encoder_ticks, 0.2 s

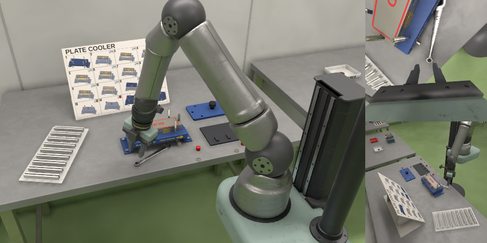R joints 46 34 -15 122 44 16 42, 297 -391 67, 16 -14 -98, -63 75 -21, 34. Torso joints 573. Camera 461 558 856, -27 -77 -57, -95 32 2
2568,2440,1881,3441,2547,2235,2521,34,573

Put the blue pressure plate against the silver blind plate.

2434,2506,1745,3369,2462,2369,2754,34,572
